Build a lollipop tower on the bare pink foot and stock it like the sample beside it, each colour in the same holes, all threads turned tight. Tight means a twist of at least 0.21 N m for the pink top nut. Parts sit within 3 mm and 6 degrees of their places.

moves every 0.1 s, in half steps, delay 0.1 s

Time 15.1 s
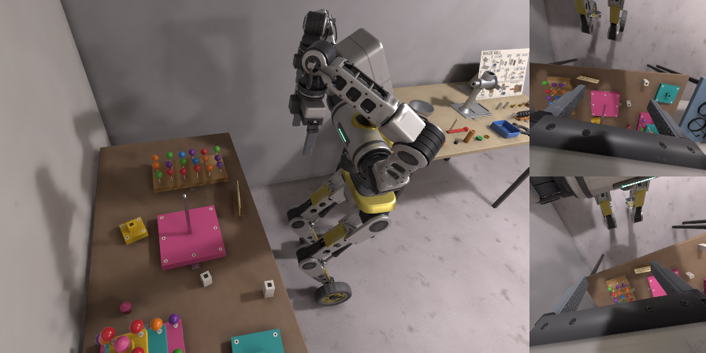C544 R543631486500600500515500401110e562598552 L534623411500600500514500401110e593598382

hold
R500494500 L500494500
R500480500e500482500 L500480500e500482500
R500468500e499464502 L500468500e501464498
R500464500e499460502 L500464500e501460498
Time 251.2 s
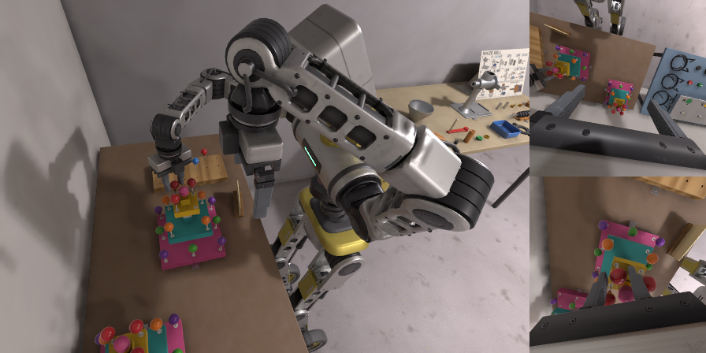C544 R445677411498600495570505571026e469628482 L501590335500600500529500404110e563566316

hold
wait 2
R501480503
R501458503
R500452500506500499500
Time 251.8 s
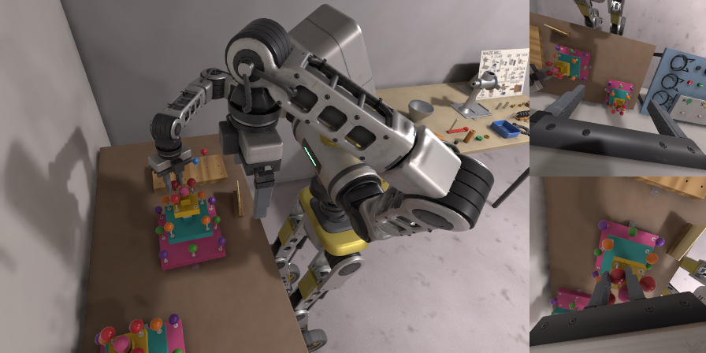C544 R445674411498600495570505571026e469626482 L501590335500600500529500404110e563566316

R499456494510500495500
R496462491513500494500
R495468492512500496500
R498482496507500497500
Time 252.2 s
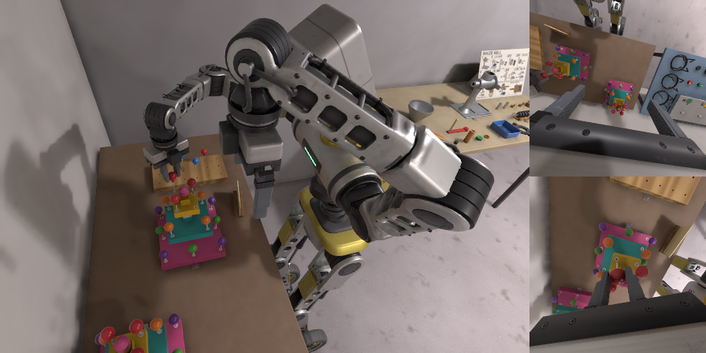C544 R444665410502600504570496571026e467621475 L501590335500600500529500404110e563566316

hold
hold
hold
hold
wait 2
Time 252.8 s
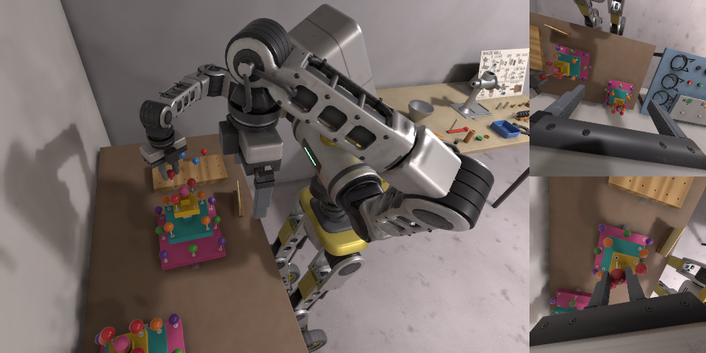C544 R444664410502600504570495571026e467621474 L501590335500600500529500404110e563566316

R500522500
R501542498
R500542500
R500530500
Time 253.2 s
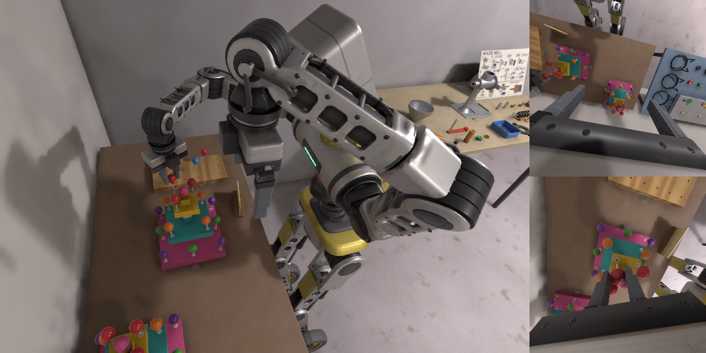C544 R444670410502600505570495571026e467624475 L501590335500600500529500404110e563566316

R500526500
R502526501498500499500
R501520503494500499500
R501514503491500499500
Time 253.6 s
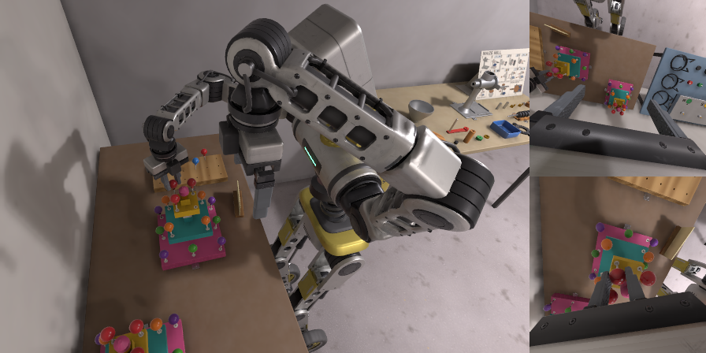C544 R444676410503600502570497571026e467627476 L501590335500600500529500404110e563566316

R500510504491500499500e504502519
R499510502492500497500
hold
hold
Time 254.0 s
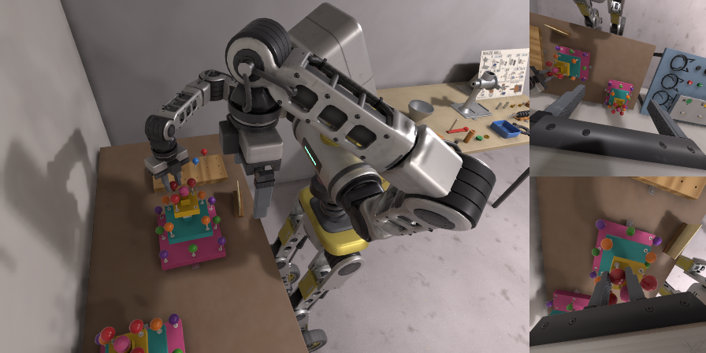C544 R444677411504600497570499571026e468628479 L501590335500600500529500404110e563566316

hold
R500502500500500500510
hold
hold
hold
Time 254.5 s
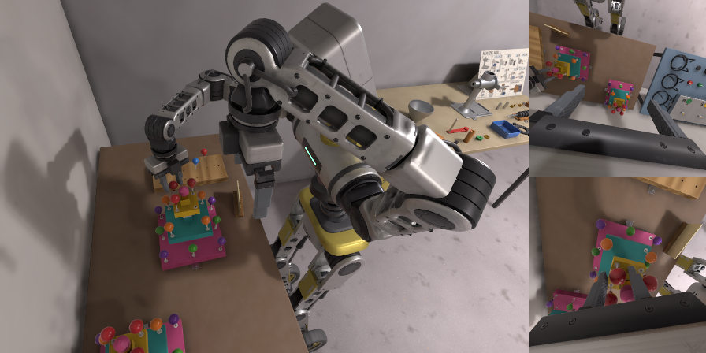C544 R444678410504600497570499571036e468628479 L501590335500600500529500404110e563566316

hold
hold
R500466500
R501432503500502500500
R500426514500512500500
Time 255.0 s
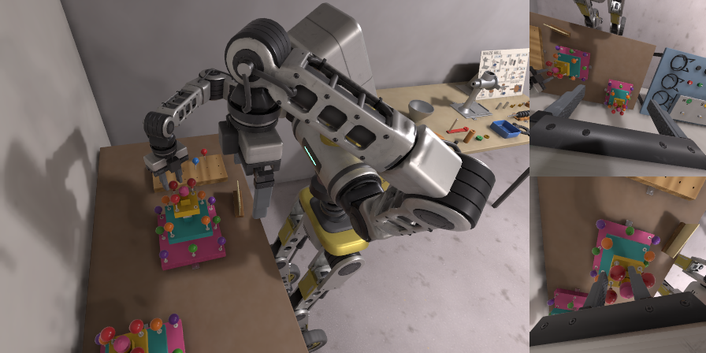C544 R444670411504600497571499571036e468625479 L501590335500600500529500404110e563566316

R503446533503524499500
R506484558504534500500
R507520580506538499500
R508542592504536498500e532514577
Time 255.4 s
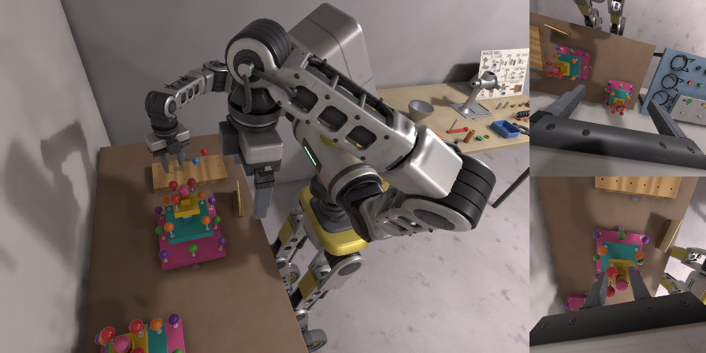C544 R446667425504600499587497550036e471623488 L501590335500600500529500404110e563566316

R509552595503536499500
R508554597504536500500
R509554598506536499500
R511554596506536499500
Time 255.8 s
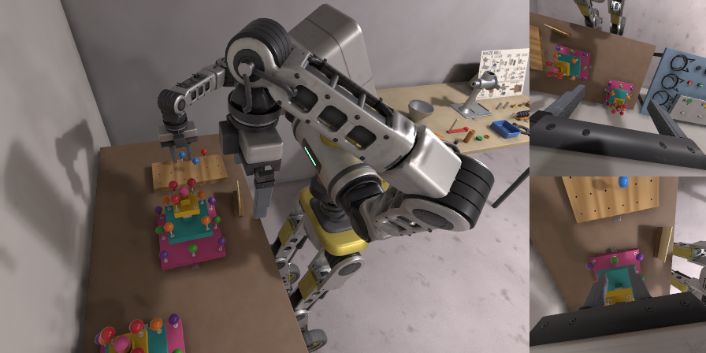C544 R447677444504600501596496527036e481628506 L501590335500600500529500404110e563566316

R509554595504536500500
R508552597504536500500
R508552597504534500500
R509554595504534500500
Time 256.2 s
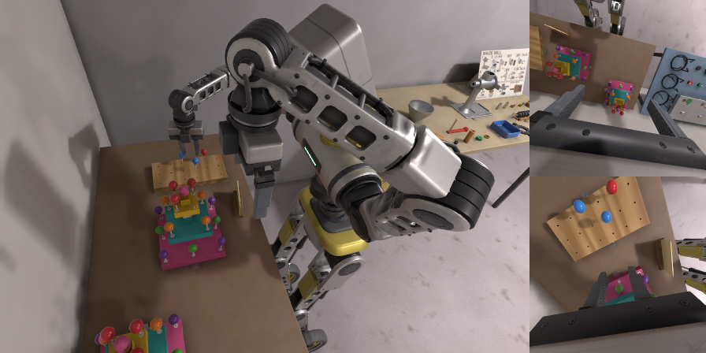C544 R449689465504600503600496501036e493632518 L501590335500600500529500404110e563566316

R509554595506536501500
R508552597505536503500
R508552597505536503500
R509554595503536502500
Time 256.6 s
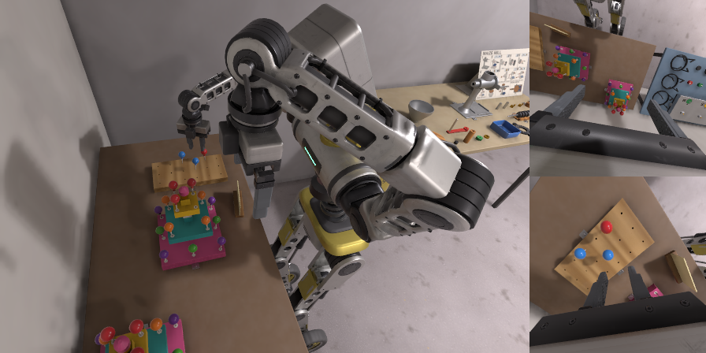C544 R451701486504600505596498473036e505632526 L501590335500600500529500404110e563566316

R508556590503532502500
R506560565503522502500
R505564536502512501500
R503560514
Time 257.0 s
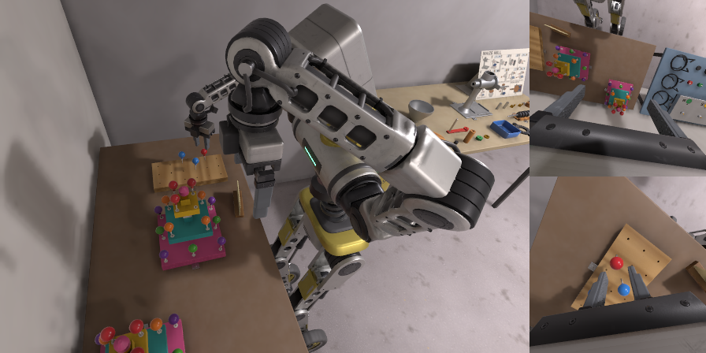C544 R452714500504600506590499457036e510633528 L501590335500600500529500404110e563566316

R502552504
R502530501
R502510501
hold
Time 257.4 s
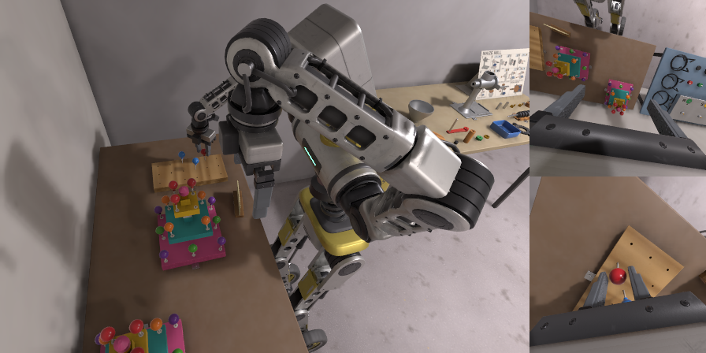C544 R453721501504600506590499456036e508634527 L501590335500600500529500404110e563566316

hold
R498500499500500500487
hold
hold
hold
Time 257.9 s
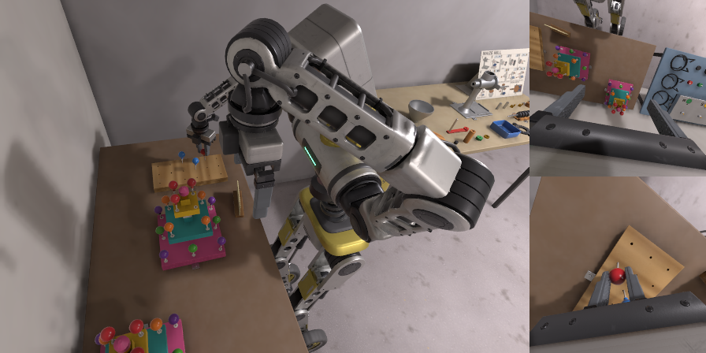C544 R453721501504600506590500456026e508634527 L501590335500600500529500404110e563566316

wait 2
R498468499
R498436492500502500500
R506426471500510500500
R516430448500518500500
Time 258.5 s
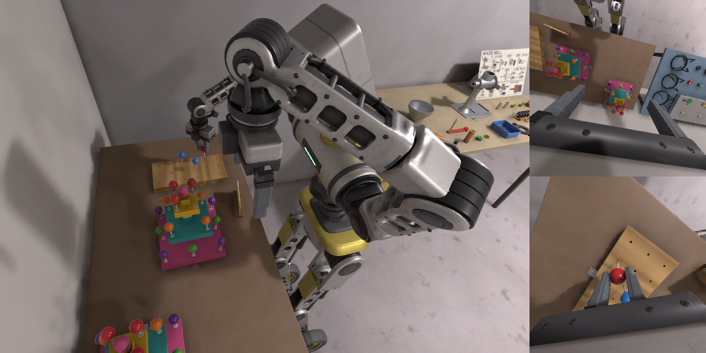C544 R453712500503600506589500455026e510633528 L501590335500600500529500404110e563566316

R521440428501526503500
R525448414501532503500
R530452408499536502500e473496490
R530452408499536502500e466494486
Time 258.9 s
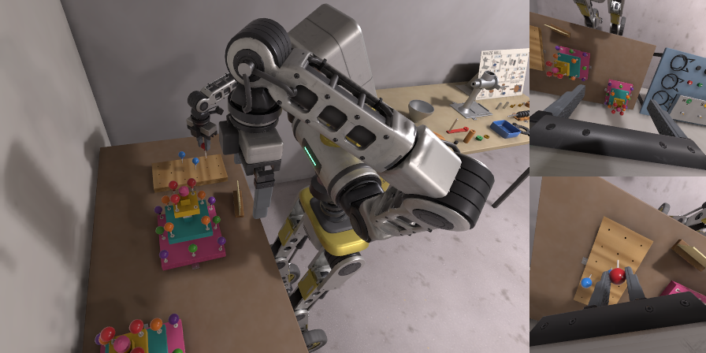C544 R458698481503600506576502435026e508632527 L501590335500600500529500404110e563566316

R528454409499534502500e458494481
R530454408499534502500
R530452408499536502500
R528452407497536501500
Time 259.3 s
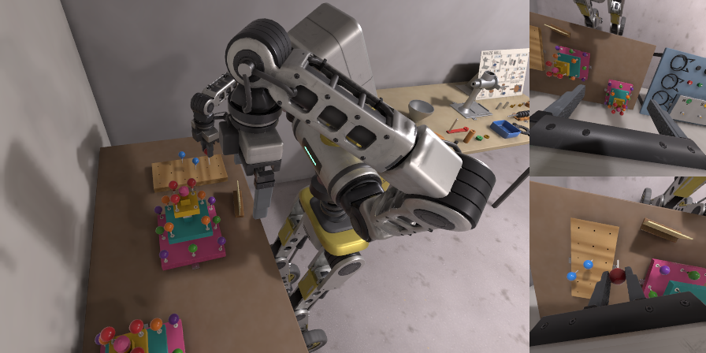C544 R465688460502600505557503418026e498631522 L501590335500600500529500404110e563566316

R527454408497536501500
R527452408499536502500
R521452407499536502500e435478434
R513452404499536502500
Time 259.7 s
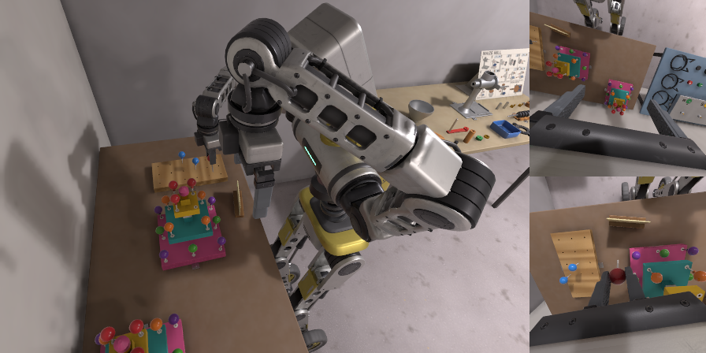C544 R470678443502600503536503407026e484628509 L501590335500600500529500404110e563566316

R501452404497538501500
R491452405496538502500
R478454406496536502500
R471454406499536502500
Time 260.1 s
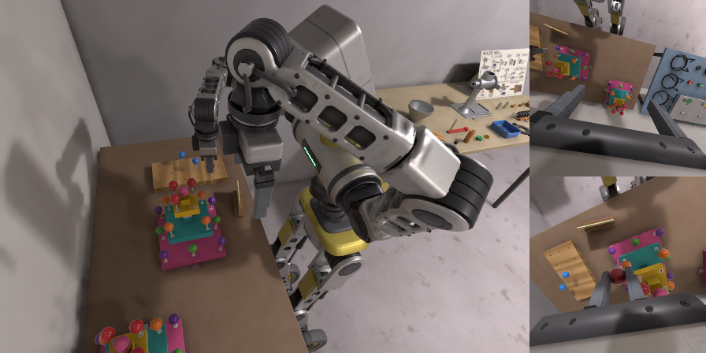C544 R470668422501600501509501400026e472622490 L501590335500600500529500404110e563566316

R466456408499534502500
R467464413497532501500
R476496440497524501500
R488526471499512502500
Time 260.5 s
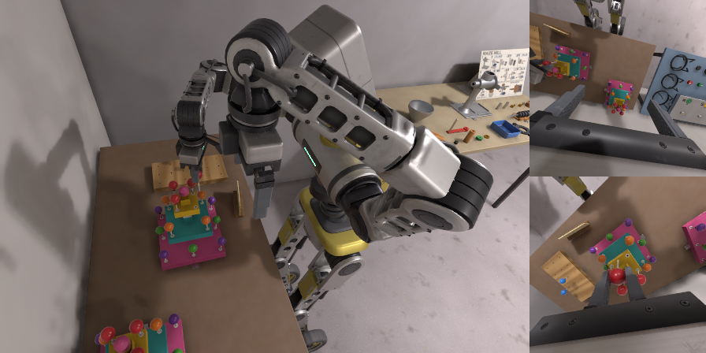C544 R463660403501600500484501401026e467618472 L501590335500600500529500404110e563566316

R494528491
hold
hold
hold
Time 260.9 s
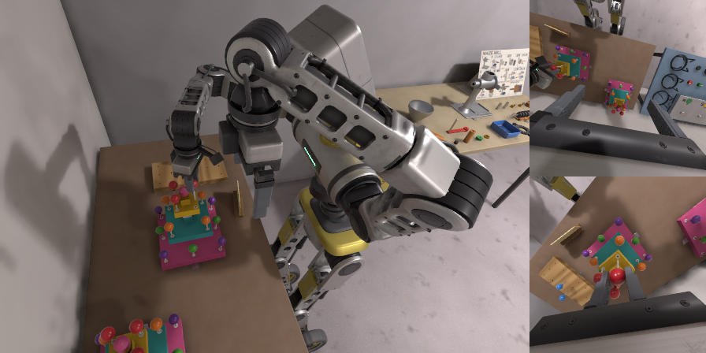C544 R462664400500600500481500402026e467619471 L501590335500600500529500404110e563566316

hold
R500500500
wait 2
R500520500501500503500e499502502
R500540500501500506500e498508499
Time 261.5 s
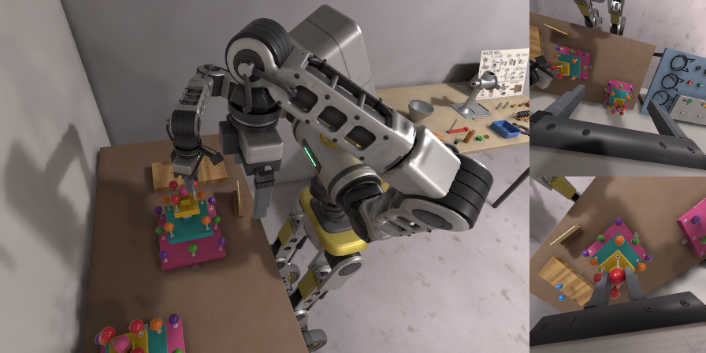C544 R462665400499600501481500402026e467620472 L501590335500600500529500404110e563566316

R500542500
R499534502
R499526502
R500524500
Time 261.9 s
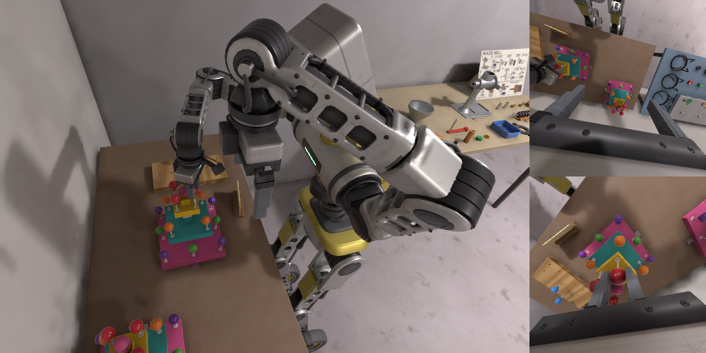C544 R462674401498600501481500402026e467623472 L501590335500600500529500404110e563566316

R500520500497500501500
R501516503494500499500
R500512504492500497500
R498510503492500497500
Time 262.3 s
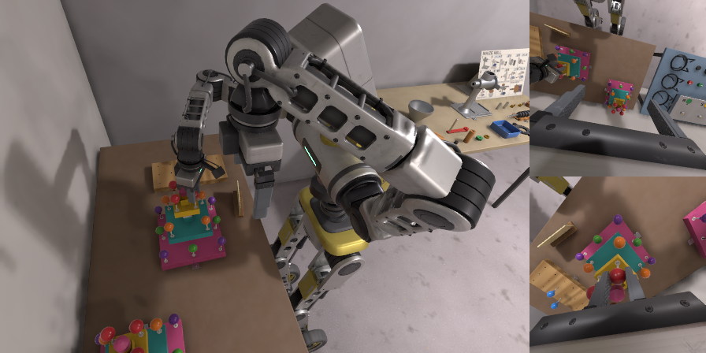C544 R462677401499600497481497402026e467625474 L501590335500600500529500404110e563566316

R499506502
R500502500498500499500
hold
hold
R501502498500500500510
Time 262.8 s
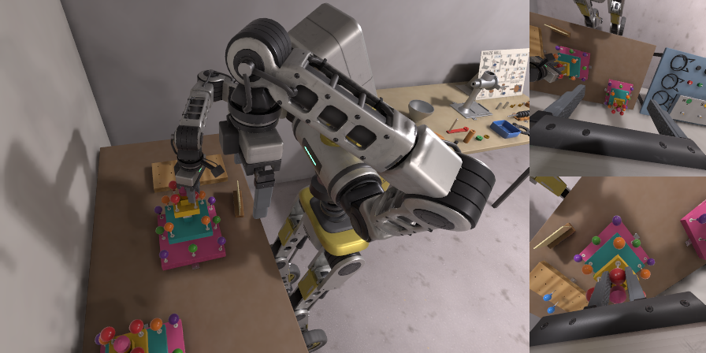C544 R461678401499600495481495402026e467626476 L501590335500600500529500404110e563566316

hold
hold
hold
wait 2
R499464502
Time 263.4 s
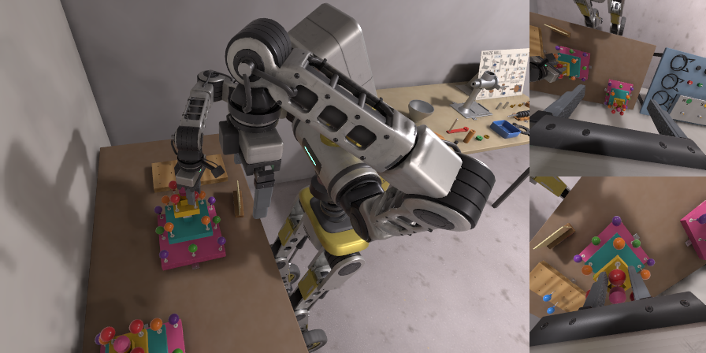C544 R462678401499600495481495402036e467626476 L501590335500600500529500404110e563566316

R501432510
R504434543500494500500
R507454580503490499500
R508466600503486499500e533484587
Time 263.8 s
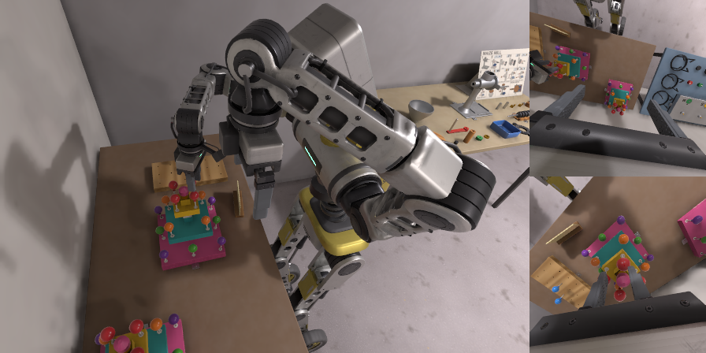C544 R462665410499600496485496401036e470622484 L501590335500600500529500404110e563566316

R510474605503486499500
R510478608503486499500
R510478608503486499500
R510478608503486499500
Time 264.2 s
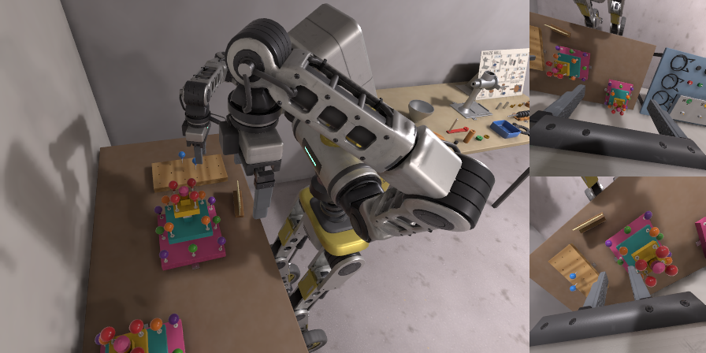C544 R464660434500600497495497400036e480621504 L501590335500600500529500404110e563566316

R509478607503486499500
R509478607504486500500
R510480605504486500500
R508482590503488499500
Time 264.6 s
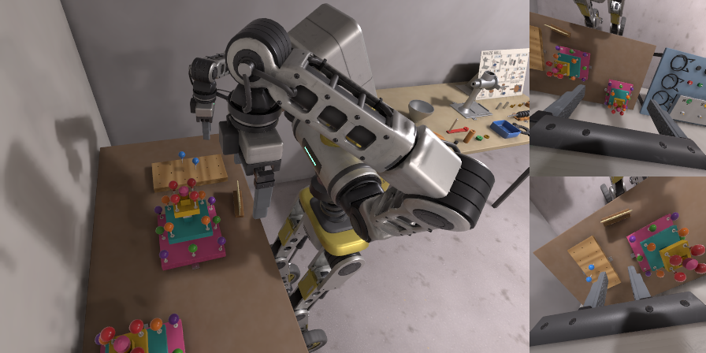C544 R466655457499600499506499400036e495624519 L501590335500600500529500404110e563566316

R507486568503490499500
R503492537
hold
hold
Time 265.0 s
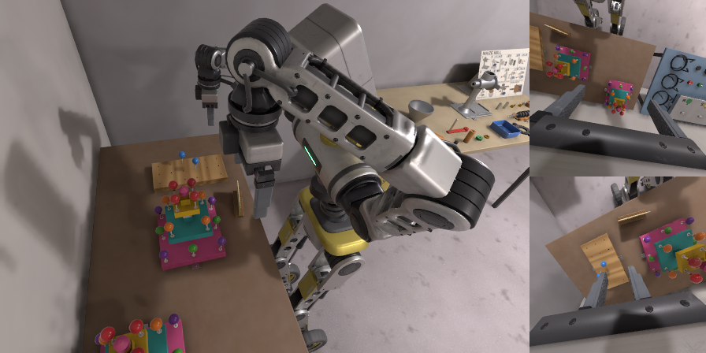C544 R467653466500600500511500401036e502625524 L501590335500600500529500404110e563566316

hold
hold
hold
hold
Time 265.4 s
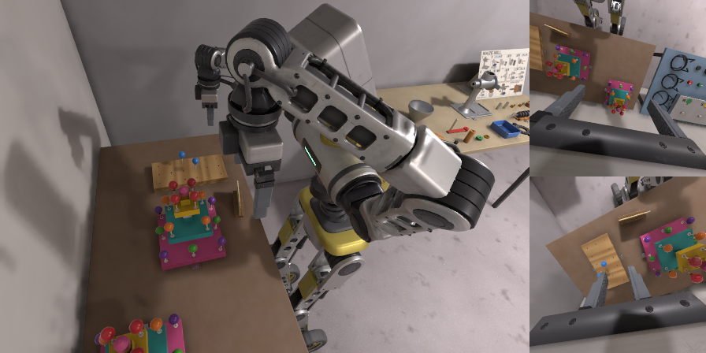C544 R467653466500600500510500401036e502625524 L501590335500600500529500404110e563566316

hold
hold
hold
hold
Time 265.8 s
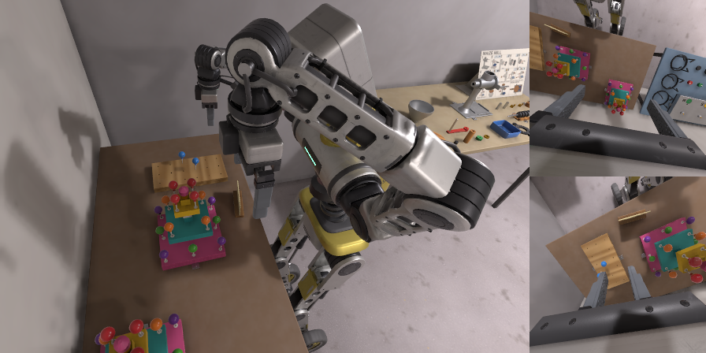C544 R467653466500600500510500401036e502625524 L501590335500600500529500404110e563566316

done
